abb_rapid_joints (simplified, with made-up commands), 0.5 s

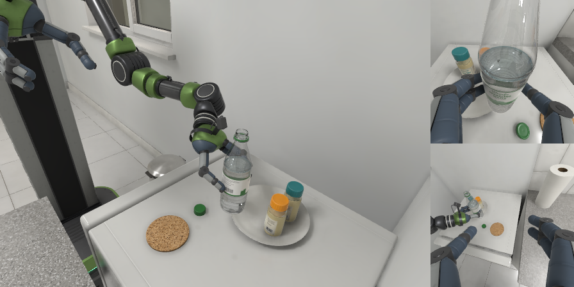R joints -9 27 122 47 -98 91, 638 -38 372, 75 24 -61, 30 -95 0, 88, tips 0 -53 146, 12 52 147, -12 52 147. L joints 8 29 65 62 -63 37, 821 212 117, 86 -9 -50, -11 -99 -1, 56, tips 0 38 145, 12 -36 147, -12 -34 147. Torso joints 665. Camera 1099 -139 495, -59 60 -53, 69 72 5
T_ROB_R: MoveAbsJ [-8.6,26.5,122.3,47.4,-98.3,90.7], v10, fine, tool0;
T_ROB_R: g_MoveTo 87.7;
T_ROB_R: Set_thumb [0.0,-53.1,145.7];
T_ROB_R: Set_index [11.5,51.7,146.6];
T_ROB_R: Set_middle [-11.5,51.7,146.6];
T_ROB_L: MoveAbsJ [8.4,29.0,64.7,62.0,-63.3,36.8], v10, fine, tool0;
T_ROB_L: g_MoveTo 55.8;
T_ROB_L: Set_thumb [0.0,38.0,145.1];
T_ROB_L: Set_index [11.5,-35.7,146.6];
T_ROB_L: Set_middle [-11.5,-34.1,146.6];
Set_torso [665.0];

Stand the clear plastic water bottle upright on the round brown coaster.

T_ROB_R: MoveAbsJ [-8.6,26.5,122.3,47.4,-98.3,90.6], v10, fine, tool0;
T_ROB_R: Set_thumb [0.0,-53.4,145.7];
T_ROB_R: Set_index [11.5,51.3,146.9];
T_ROB_R: Set_middle [-11.5,51.3,146.9];
T_ROB_L: MoveAbsJ [4.2,28.1,65.4,65.9,-77.8,29.2], v200, fine, tool0;
T_ROB_L: g_MoveTo 41.0;
T_ROB_L: Set_thumb [0.0,21.6,142.3];
T_ROB_L: Set_index [11.5,-21.0,143.6];
T_ROB_L: Set_middle [-11.5,-20.5,144.5];
